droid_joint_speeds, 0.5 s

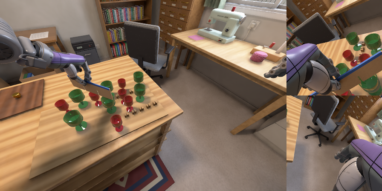R joints 90 112 -33 137 -81 71 -145, 345 -340 291, 0 0 -100, 100 0 0, 96, tips 15 -12 123, 21 106 124, 4 106 125, -13 107 122. L joints 141 74 -106 125 77 -56 34, 484 222 196, 5 -3 -100, -92 39 -6, 0, tips 15 -40 125, 24 -54 126, 6 -54 126, -10 -37 62. Torso joints 399. Base. Head 0 48. Camera 176 0 457, 67 0 -74, 0 -100 0

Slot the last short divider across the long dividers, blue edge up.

[0.00, 0.00, 0.00, 0.00, 0.00, 0.00, 0.00, 0.00, 0.000, 0.000, 0.000, 0.000, 0.000, 0.000, 0.000, 0.000, 0.000, 0.000, 0.000, 0.000, -0.16, 0.33, 0.16, -0.80, 1.26, -0.28, -2.31, 1.00, 0.000, 0.000, 0.000, 0.000, 0.000, 0.000, 0.000, 0.000, 0.000, 0.000, 0.000, 0.000, 0.000, 0.000, 0.000, 0.000, 0.00, 0.00]
